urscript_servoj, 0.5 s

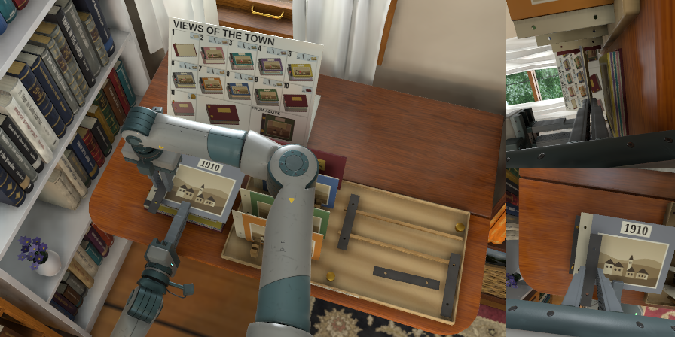R joints 91 30 -87 87 -89 93 95, 675 -147 103, 0 0 -100, -61 -79 0, 23. L joints 17 -1 -49 109 -18 -35 -64, 608 -181 66, 80 -60 0, 1 0 -100, 4. Torso joints 569. Base. Camera -27 -204 1305, 48 -12 -87, -32 -94 -4
servoj([1.5953, 0.5316, -1.5121, 1.5244, -1.5519, 1.6223, 1.6541]) # right
rq_move(209) # right
servoj([0.2922, -0.0185, -0.8521, 1.9070, -0.3223, -0.6079, -1.1156]) # left
rq_move(246) # left
set_torso([0.569])
set_base([0.000, 0.000, 0.0000])

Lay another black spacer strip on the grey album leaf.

rq_move(255) # right
servoj([0.3042, 0.0172, -0.8385, 1.9014, -0.2970, -0.5813, -1.1045]) # left
rq_move(254) # left
set_base([0.000, 0.000, 0.0001])
